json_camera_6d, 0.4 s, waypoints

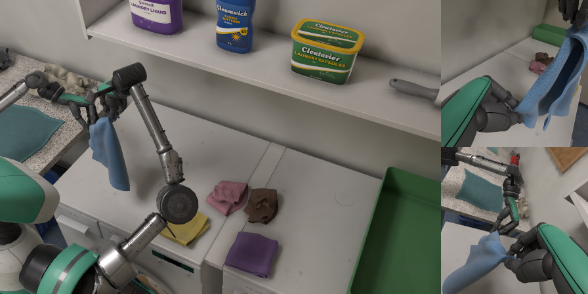R -303 -94 1276, -3 67 74, -65 -58 49, 0, tips 20 44 123, 22 59 127, 4 47 123, -13 47 122, -28 49 109. L -413 -56 1433, 29 95 13, -90 32 -29, 0, tips 16 -41 126, 22 -55 127, 3 -46 125, -13 -47 121, -27 -49 110. Base. Camera 2066, 0 -69 -72
{"right": {"position": [-0.303, -0.094, 1.276], "rotation": [-0.760, 0.468, -0.452, -0.650, -0.579, 0.493], "gripper": 0.000, "thumb": [0.020, 0.044, 0.123], "index": [0.022, 0.059, 0.127], "middle": [0.004, 0.047, 0.123], "ring": [-0.013, 0.047, 0.122], "little": [-0.028, 0.049, 0.109]}, "left": {"position": [-0.413, -0.056, 1.433], "rotation": [0.316, 0.033, -0.948, -0.903, 0.318, -0.289], "gripper": 0.000, "thumb": [0.016, -0.041, 0.126], "index": [0.022, -0.055, 0.127], "middle": [0.003, -0.046, 0.125], "ring": [-0.013, -0.047, 0.121], "little": [-0.027, -0.049, 0.110]}, "base": [0.000, 0.000, 0.000]}

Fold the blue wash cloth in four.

{"right": {"position": [-0.310, -0.066, 1.272], "rotation": [-0.880, 0.339, -0.332, -0.474, -0.666, 0.576], "gripper": 0.000, "thumb": [0.021, 0.076, 0.105], "index": [0.019, 0.033, 0.115], "middle": [0.005, 0.043, 0.120], "ring": [-0.013, 0.047, 0.122], "little": [-0.028, 0.049, 0.109]}, "left": {"position": [-0.457, -0.062, 1.402], "rotation": [0.439, 0.160, -0.884, -0.854, 0.382, -0.354], "gripper": 0.000, "thumb": [0.021, -0.084, 0.102], "index": [0.019, -0.029, 0.114], "middle": [0.006, -0.036, 0.119], "ring": [-0.013, -0.047, 0.121], "little": [-0.027, -0.049, 0.110]}, "base": [0.000, 0.000, 0.000]}
